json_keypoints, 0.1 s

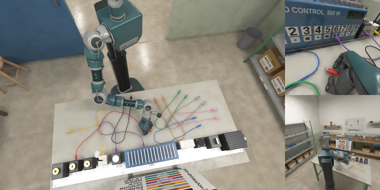R 563 -125 -4, 38 15 -91, 36 -93 0, 12, tips 17 28 106, 17 66 107, 7 44 74, -10 40 66, -21 39 60. Base. Camera 684 -284 1142, -31 22 -92, 56 83 1
{"arm": {"points": [516.5, -143.5, 105.2, 556.9, -110.5, -4.0, 568.5, -140.4, -4.0], "thumb": [17.4, 28.0, 105.8], "index": [17.4, 66.4, 107.3], "middle": [6.6, 43.8, 74.4], "ring": [-9.7, 40.5, 66.1], "little": [-21.3, 38.6, 59.9]}, "base": [0.0, 0.0, 0.000]}

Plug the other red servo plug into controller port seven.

{"arm": {"points": [516.5, -143.6, 103.1, 557.6, -113.3, -6.3, 567.2, -138.0, -6.3], "thumb": [17.3, 31.9, 106.7], "index": [17.3, 62.4, 108.3], "middle": [6.6, 43.9, 74.5], "ring": [-9.8, 40.5, 66.1], "little": [-21.1, 38.6, 59.9]}}
